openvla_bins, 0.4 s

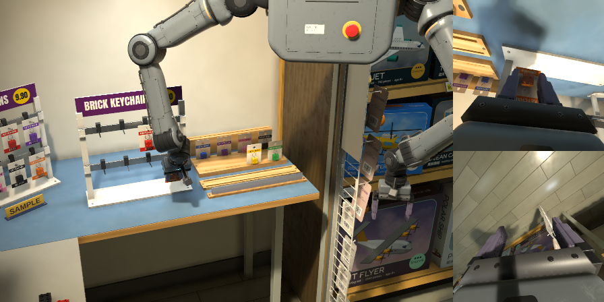R 538 212 1758, 1 90 43, -99 -6 16, 94. L -190 90 1939, -18 46 87, -95 15 -27, 39. Base. Camera 992, -1 -90 -44

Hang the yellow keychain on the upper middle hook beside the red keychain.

128 128 128 128 128 128 255 134 131 115 128 128 128 110 128 128 128
